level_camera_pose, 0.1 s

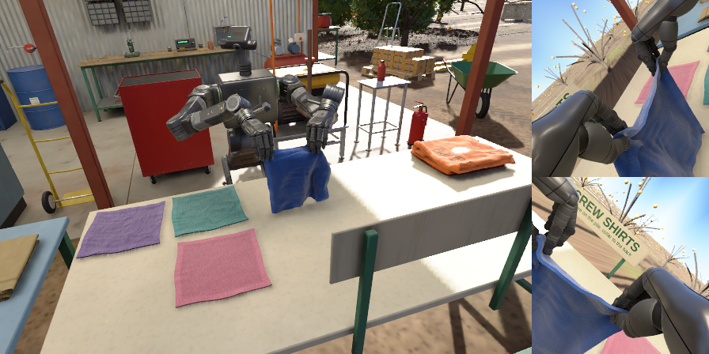R -19 463 995, 20 92 -35, 46 -40 -79, 0, tips 15 40 124, 22 51 126, 3 48 126, -13 47 122, -28 49 109. L 132 463 1036, -17 94 -30, 47 35 81, 0, tips 13 -36 124, 21 -51 126, 4 -52 127, -13 -47 122, -28 -49 109. Base. Camera 1516, -3 48 88, 100 6 0
R495616499520592465546460421000t500500500i500500500m500500500r500500500l500500500 L533616509483594470547535581000t500500500i500500500m500500500r500500500l500500500 B500500500

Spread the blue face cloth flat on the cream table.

R493622504521591464546459421000t507542474i496474486m503487491 L532622515484595474551531580000t508456474i497527486m501515492r500499500
